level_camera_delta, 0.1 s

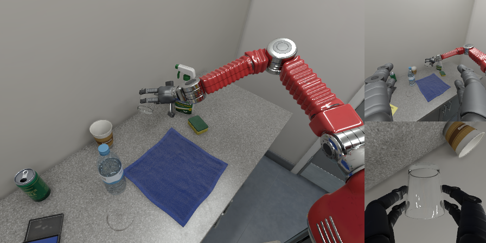R -106 575 691, -75 52 41, -65 -50 -57, 65, tips 19 -42 147, 18 39 146, -18 42 146, -18 -44 147. L 134 252 -14, -36 12 92, 93 6 36, 126, tips 18 74 147, 18 -74 147, -18 -74 147, -18 74 147. Camera 1672, 4 72 70, 100 -6 0

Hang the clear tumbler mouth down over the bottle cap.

R496483485483498509485t500524495i500466491m500467492r500534492 L500500499500500500500
